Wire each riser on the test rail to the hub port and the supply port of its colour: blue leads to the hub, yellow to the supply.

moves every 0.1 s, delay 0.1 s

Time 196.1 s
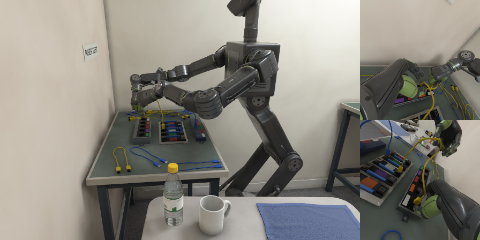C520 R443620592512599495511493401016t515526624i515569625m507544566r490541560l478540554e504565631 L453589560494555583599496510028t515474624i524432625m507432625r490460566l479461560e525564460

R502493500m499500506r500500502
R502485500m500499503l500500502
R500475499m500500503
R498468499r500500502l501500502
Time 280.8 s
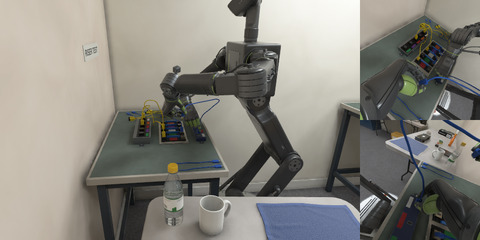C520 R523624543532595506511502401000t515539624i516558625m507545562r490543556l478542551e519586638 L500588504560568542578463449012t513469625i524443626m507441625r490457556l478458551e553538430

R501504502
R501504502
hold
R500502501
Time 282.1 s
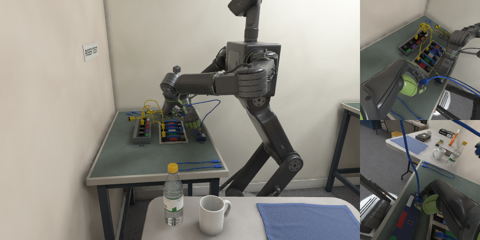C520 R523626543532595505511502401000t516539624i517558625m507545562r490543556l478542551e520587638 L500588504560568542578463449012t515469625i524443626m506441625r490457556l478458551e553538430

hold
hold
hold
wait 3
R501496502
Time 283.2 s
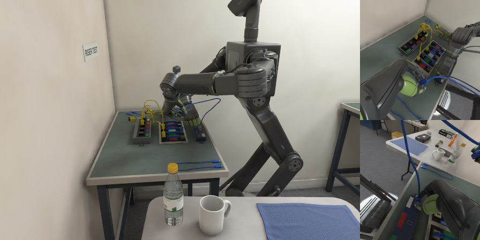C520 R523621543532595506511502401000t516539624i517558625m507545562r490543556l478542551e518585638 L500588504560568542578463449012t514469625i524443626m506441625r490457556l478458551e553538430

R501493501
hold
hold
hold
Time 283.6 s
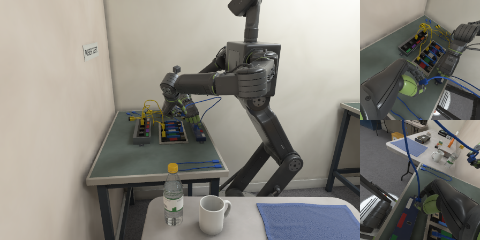C520 R523619543532595506510502401000t516539624i517558625m507545562r490543556l478542551e518584638 L500588504560568542578463449012t514469625i524443626m506441625r490457556l478458551e553538430

hold
R499504501502503494500t500509497i501489496
R498508500504505488500
R497510500504506485500
R498510501504505486500
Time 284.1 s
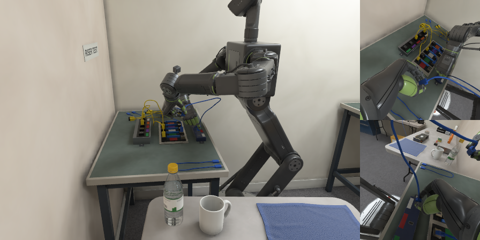C520 R523622543545589507505506400000t515539624i516558625m507545562r490543556l478542551e518586636 L500588504560568542578463449012t514469625i524443626m506441625r490457556l478458551e553538430

R499509501502503492500
R500507501
R501505501500501500500
R501504501
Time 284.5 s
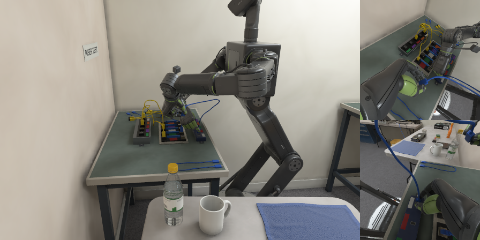C520 R522626543552585508502508400000t515539624i516558625m507545562r490543556l478542551e519587635 L500588504560568542578463449012t514469625i524443626m506441625r490457556l478458551e553538430

R501504501
R501504501
hold
R501503502
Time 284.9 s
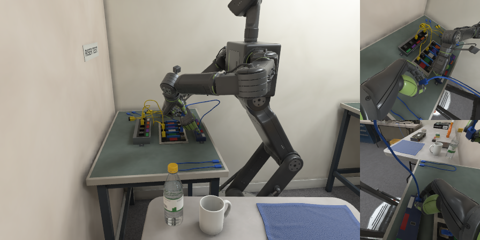C520 R522627543552585508502508400000t516539624i516558625m507545562r490543556l478542551e520588635 L500588504560568542578463449012t514469625i524443626m506441625r490457556l478458551e553538430

hold
hold
R501498502
R501493502e495495501
R501486502 Le499496500
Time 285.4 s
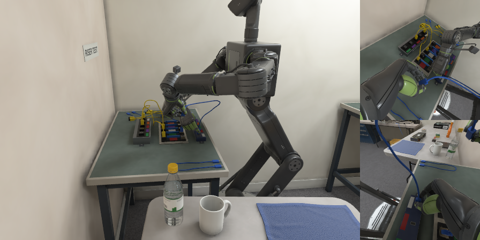C520 R522626543552585508502508400000t515539624i516558625m507545562r490543556l478542551e519587635 L500588504560568542578463449012t514469625i524443626m506441625r490457556l478458551e553538430

R501482501
R501486501
R501493501
R501497501
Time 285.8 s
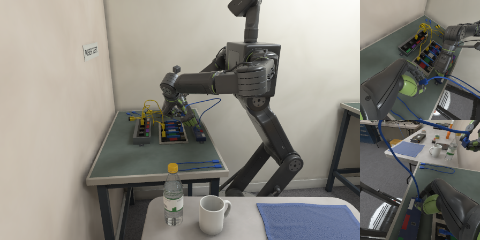C520 R522621543552585508502508400000t515539624i516558625m507545562r490543556l478542551e517585636 L500588505560568542578463449012t514469625i524443626m506441625r490457556l478458551e553537430

hold
hold
hold
R501507501494497500500
R501513502488494501500
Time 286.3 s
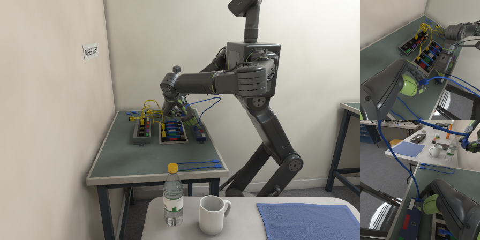C520 R522621543552585507503507400000t515539624i516558625m507545562r490543556l478542551e518586636 L500588504560568542578463449012t514469625i524443626m506441625r490457556l478458551e553537430

R500513502491496501500
R500508501
R501505500499499500500
R501504500
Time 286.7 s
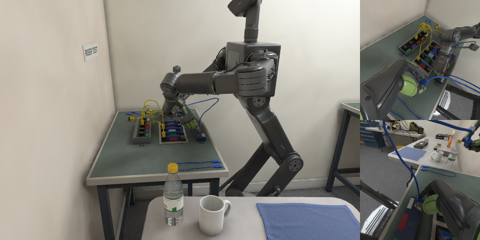C520 R522626543551586501508497400000t515539624i516558625m507545562r490543556l478542551e521588637 L500588505560568542578463449012t514469625i524443626m506441625r490457556l478458551e553537430

R501504501
R501503502
hold
R500503502
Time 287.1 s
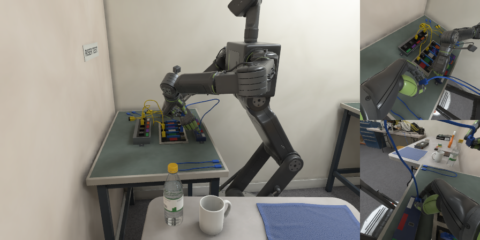C520 R523627543551586501509496400000t516539624i516558625m507545562r490543556l478542551e521589636 L500588504560568542578463449012t514469625i524443626m506441625r490457556l478458551e553537430

hold
hold
hold
hold
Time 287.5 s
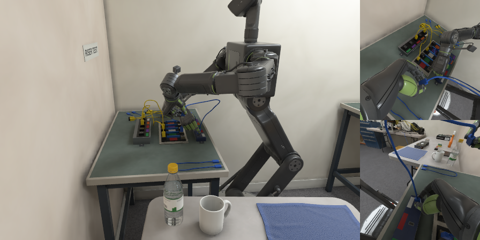C520 R523627543551586501509496400000t516538624i516558625m507545562r490543556l478542551e521589636 L500588504560568542578463449012t514469625i524443626m506441625r490457556l478458551e553537430

Rt499510496
hold
R500500502
R501499502
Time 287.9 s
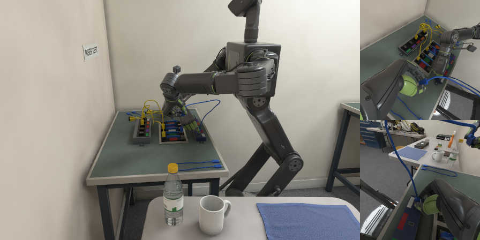C520 R523627543551586501509496400000t516538624i516557625m507545562r490543556l478542551e521589636 L500588504560568542578463449012t514469625i524443626m506441625r490457556l478458551e553537430

R502498502
R504499501
R504500501
R502501501
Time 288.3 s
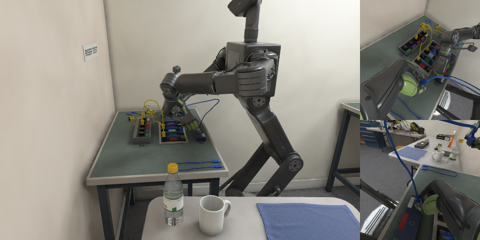C520 R523627543551586501509497400000t514538624i516558625m507545562r490543556l478542551e522589637 L500588504560568542578463449012t514469625i524443626m506441625r490457556l478458551e553537430

R501501501
hold
hold
hold
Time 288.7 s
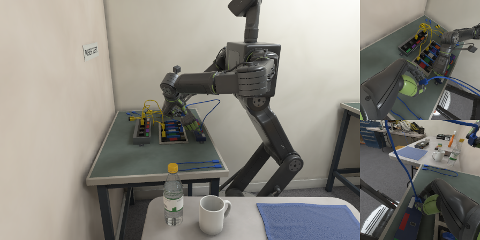C520 R524627543551586501509496400000t515538624i516557625m507545562r490543556l478542551e522589637 L500588504560568542578463449012t514469625i524443626m506441625r490457556l478458551e553537430

R498501501500501496500
R497501501501501492500
R497501501501500491500
R497502501501500491500
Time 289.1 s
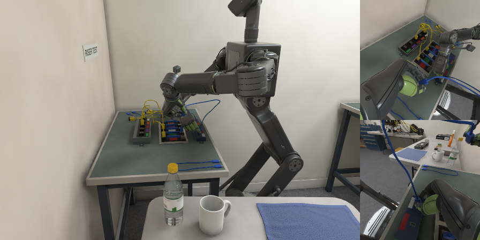C520 R523627543557582502508497400000t515539624i516558625m507545562r490543556l478542551e521590635 L500588504560568542578463449012t514469625i524443626m506441625r490457556l478458551e553537430

R498502501
R499502501500500498500
hold
R500501502
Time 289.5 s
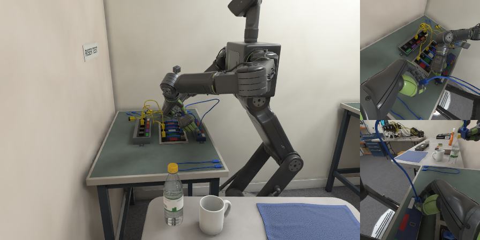C520 R523627543563578502508497400000t515539624i516557625m507545562r490543556l478542551e521590634 L500588504560568542578463449012t514469625i524443626m506441625r490457556l478458551e553537430

hold
hold
R500500501
R501499501
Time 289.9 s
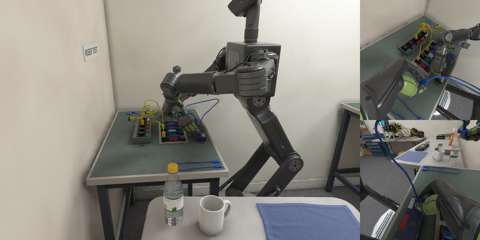C520 R523627543563578502508497400000t515539624i516558625m507545562r490543556l478542551e521590634 L500588504560568542578463449012t514469625i524443626m506441625r490457556l478458551e553537430

R500499501500500497500
R500499501500500494500
R500499501500500495500
R501499501500500497500 Lt501484496
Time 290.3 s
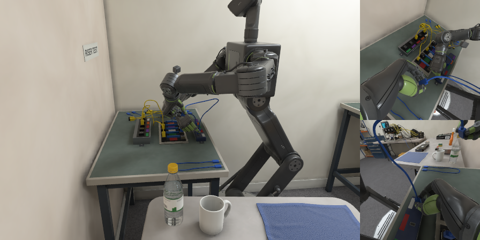C520 R522627543567575502507497400000t515538624i516558625m507545562r490543556l478542551e521590633 L500588504560568542578463449012t514469625i524443626m506441625r490457556l478458551e553537430

hold
hold
hold
hold
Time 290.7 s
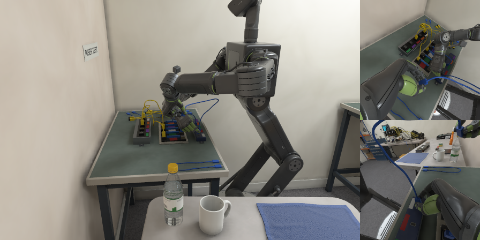C520 R523627543568573503507497400000t515538624i516558625m507545562r490543556l478542551e521590632 L500588504560568542578463449012t513469625i524443626m506441625r490457556l478458551e553537430

hold
R501499501500504499500
R501500502500508499500
R501501502500506499500
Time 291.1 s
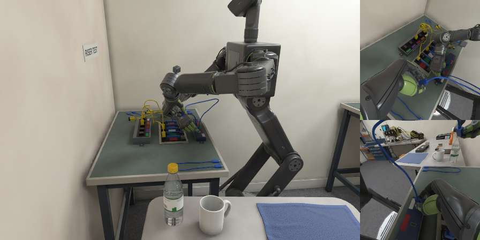C520 R523627543568573500504497400000t514538624i516558625m507545562r490543556l478542551e522591634 L500588504560568542578463449012t513469625i524443626m506441625r490457556l478458551e553537430

R501501502 Lt503484495
R501502501
R501503501
hold
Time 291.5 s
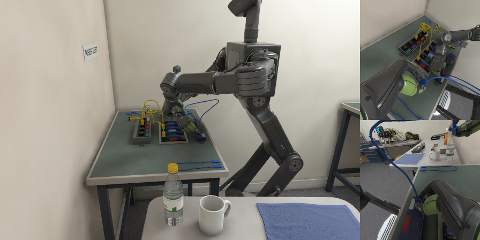C520 R523628543569572498500497400000t515539624i516558625m507545562r490543556l478542551e523591635 L500588505560568542578463449012t513469625i524443626m506440625r490457556l478458551e553537430

hold
Rt501509497
hold
hold
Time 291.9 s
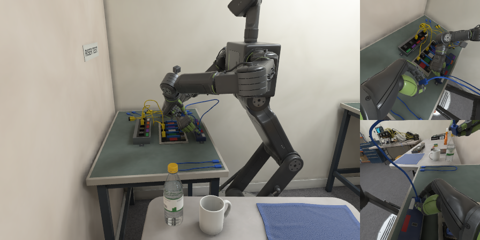C520 R523628543569572497500497400000t515538624i516557625m507545562r490543556l478542551e523591635 L500588504560568542578463449012t513469625i524443626m506440625r490457556l478458551e553537430

R501500501
R501499501500500502500
R503498501500500508500
R504498501499500515500 Lt504485495
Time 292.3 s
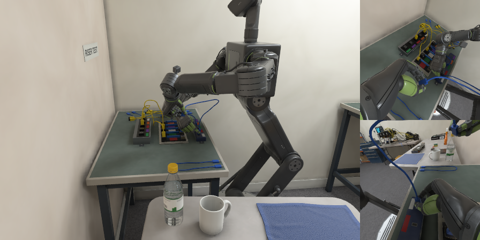C520 R523628543567574497500497400000t515538624i516557625m507545562r490543556l478542551e523591636 L500588504560568542578463449012t513469625i524443626m506440625r490457556l478458551e553537430

R504498501498500517500
R503498502498500516500
R502499502499500511500
R501499501
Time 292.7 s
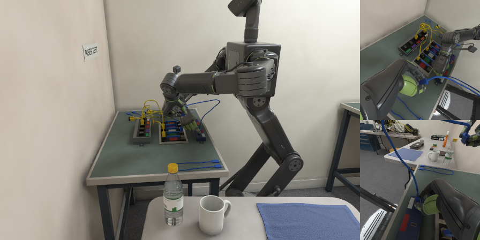C520 R523627543548588496501494400000t516538624i516557625m507545562r490543556l478542551e524589640 L500588505560568542578463449012t514469625i524443626m506441625r490457556l478458551e553537430

R501500501500500501500e498497501
hold
R500500501
hold
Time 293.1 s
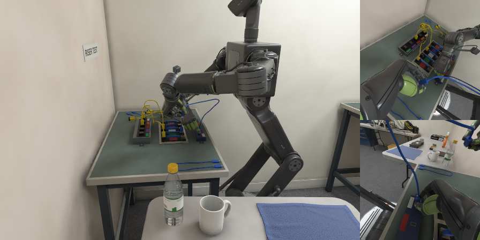C520 R523627543546588496501494400000t516538624i516557625m507545562r490543556l478542551e523589640 L500588504560568542578463449012t514469625i524443626m506441625r490457556l478458551e553537430

hold
R499500501500500497500
R498500501500500495500t499509497i502489496
R498501501
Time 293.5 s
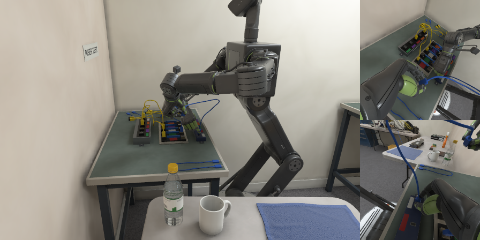C520 R523627543549587496501495400000t516538624i516557625m507545562r490543556l478542551e523589640 L500588505560568542578463449012t514469625i524443626m506441625r490457556l478458551e553537430

R500502501
hold
hold
Rt499513496i502487495m500500501
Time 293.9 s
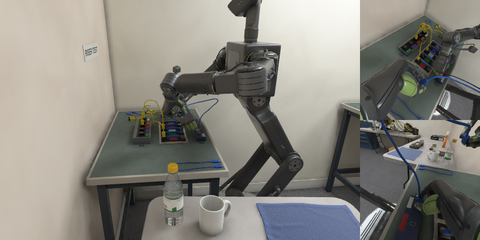C520 R522628543550586496501494400000t516538624i516557625m507545562r490543556l478542551e523589640 L500588505560568542578463449012t514469625i524443626m506441625r490457556l478458551e553537430

Rt501521492i504479490r500499501
R501502501t502526489i505475487
R502504501i505475487
R502505501r500501500
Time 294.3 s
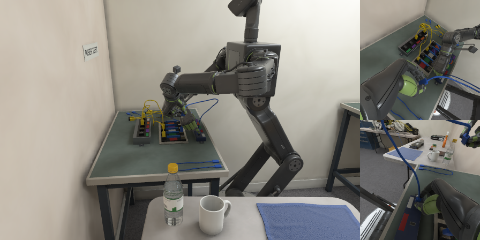C520 R522628543550586496501494400000t516539624i516556624m507545563r490542556l478542551e523589640 L500588504560568542578463449012t514469625i524443626m506441625r490457556l478458551e553537430

R502505502r500501499
R501505502
R501504502501500499500
hold
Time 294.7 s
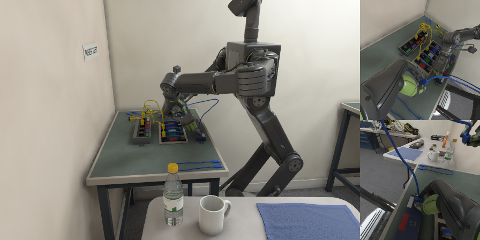C520 R523628543550586496501494400000t516539624i517556624m507545563r490543556l478542551e524589640 L500588505560568542578463449012t514469625i524443626m506441625r490457556l478458551e553537430

R502504501
hold
hold
R502504501t502531485i505472485
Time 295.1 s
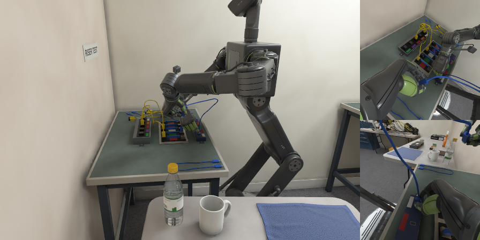C520 R523628543551586496501495400000t516539624i517556624m507545563r490543556l478542551e523589639 L500588505560568542578463449012t514469625i524443626m506441625r490457556l478458551e552537430

R502504500t503535482i506468482
R502506500t503536481i506468481m500500499
R502508501i506467481
R502509501t503535481
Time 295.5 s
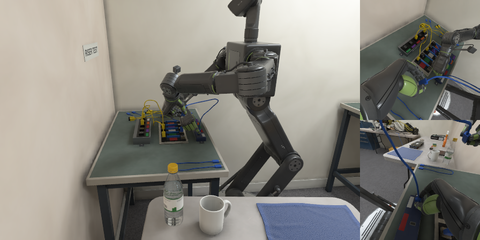C520 R523629543551586496501495400000t516539624i517556624m507545563r490543556l478542551e524590639 L500588505560568542578463449012t514469625i524443626m506441625r490457556l478458551e552537430

R502508501
R503507501
hold
hold
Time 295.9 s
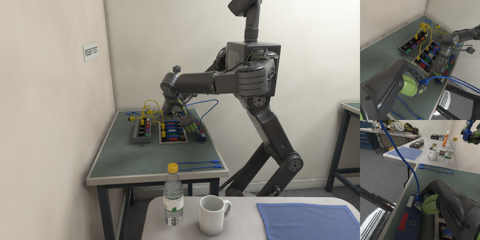C520 R523630543551586496501495400000t516540624i517556624m507545562r490543556l478542551e524590639 L500588505560568542578463449012t514469625i524443626m506441625r490457556l478458551e552537430

Rt504536480i506467481
R502504501 Lt502485496m500506497
R501500501
R501498501
R501497501
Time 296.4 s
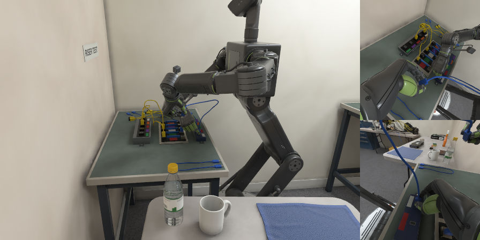C520 R523629543551586497501495400000t516540624i517557625m507545562r490543556l478542551e524590639 L500588504560568542578463449012t514469625i524443626m507441625r490457556l478458551e553537430

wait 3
R500499501
R500500501t504528487i505474487
Rt501510497i501490497
Rt500499500i500501500
Rt500497500i500503500
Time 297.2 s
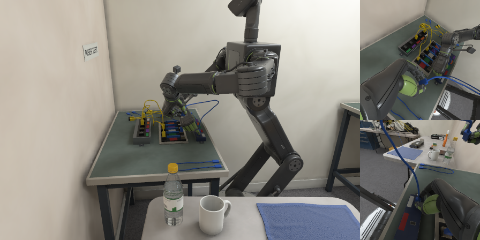C520 R523629543551586496501495400000t515539624i516558625m507545562r490543556l478542551e524590639 L500588504560568542578463449012t514469625i524443626m507441625r490457556l478458551e553537430

Rt500496500i500505500
Rt500487500i500511500m500499505r500498504l500499504
Ri499510500m500499504r500499503l500499503
Rt500492500i499504500m500499507r500498506l501498506
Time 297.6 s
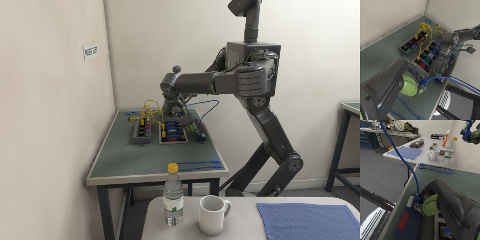C520 R522630543551586496501495400011t515530624i516567625m507544565r490542558l478541553e524590639 L500588504560568542578463449012t514469625i524443626m507441625r490457556l478458551e553537430

Rm500500506r500500504l500500503
Rm499500506r500500504l500500503
R501498501m499500502r500500502
R501492501m500500502r500500502l501500501
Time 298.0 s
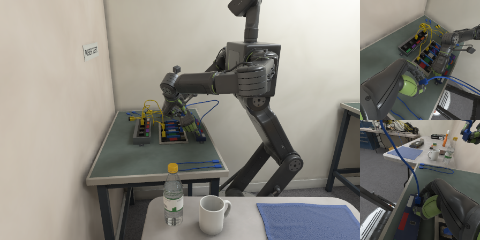C520 R522630543551586496501495400016t515525624i515569625m506544572r490541563l478540557e524590639 L500588504560568542578463449012t514469625i524443626m507441625r490457556l478458551e553537430

R501485501m500500502r500500502l501500501
R499477501
R498471501r500499501l500499501
R496465502r500499501
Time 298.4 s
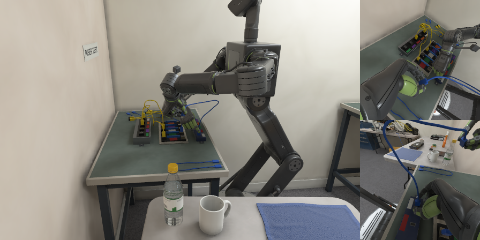C520 R522622543551586496501495400016t515525624i515569625m506544574r490541565l479540559e521587640 L500588504560568542578463449012t514469625i524443626m507441625r490457556l478458551e553537430

R494460504
R494456508
R495455512
R497457515
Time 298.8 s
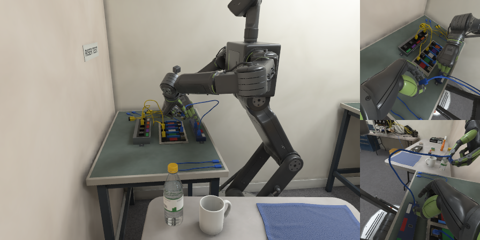C520 R519605545551586496500495400016t515525624i515569625m506544574r490540566l478539559e516580642 L500588504560568542578463449012t514469625i524443626m507441625r490457556l478458551e553537430

R497462515499500501500 L501497501
R494472509495505502500 L501486502500499500500
R491482501491511503500 L501473505501499500500
R487488496486516505500e515503520 L499463513501499499500
